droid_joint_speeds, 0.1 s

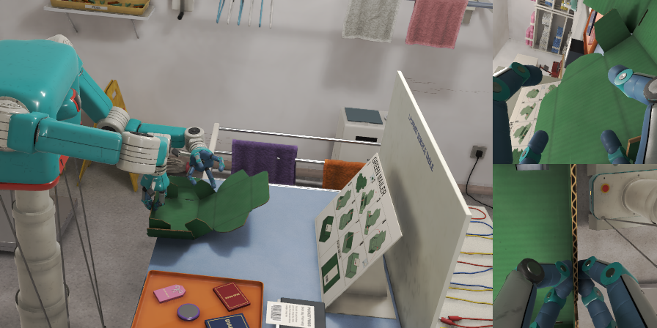R joints 83 26 -96 98 85 -66 -42, 370 -41 48, -5 1 -100, -65 76 4, 1, tips 0 -8 121, 6 0 122, 0 6 122, -9 0 122. L joints 29 11 -11 68 100 -64 -24, 529 50 112, 21 -97 -8, -86 -14 -50, 79, tips 0 46 123, 45 0 123, 0 -46 123, -45 0 123. Torso joints 559. Base. Camera 481 -1591 1087, 9 87 -49, 99 -5 9

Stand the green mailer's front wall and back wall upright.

[0.00, 0.00, 0.00, 0.00, 0.00, 0.00, 0.00, 1.00, 0.000, 0.000, 0.000, 0.010, 0.010, 0.010, 0.000, 0.000, -0.010, 0.002, 0.010, 0.014, -0.08, -0.04, 0.00, 0.00, 0.03, -0.07, -0.31, 0.38, 0.000, 0.000, 0.000, 0.000, 0.000, 0.000, 0.000, 0.000, 0.000, 0.000, 0.000, 0.000, 0.000, 0.000, 0.000, 0.00]
